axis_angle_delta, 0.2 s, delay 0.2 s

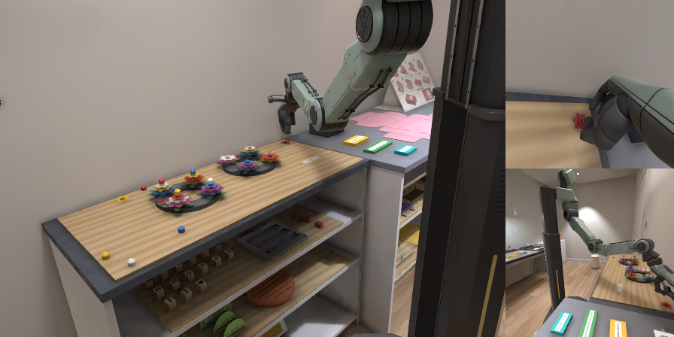R 268 -762 53, 0 0 -100, 17 -99 0, 7, tips 22 38 129, 24 76 131, 8 52 89, -13 48 80. Base. Camera 324 800 514, 6 -93 -37, -100 -4 -6

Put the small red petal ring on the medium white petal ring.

position: 0.1 0.0 -1.5; rotation: -0.96 -0.04 -0.29 0.1; gripper: 0.8; thumb: 0.0 0.0 0.0; index: 0.0 0.0 0.0; middle: -0.1 0.0 -0.1; ring: 0.0 0.0 0.0
base: 0.0 0.0 0.0
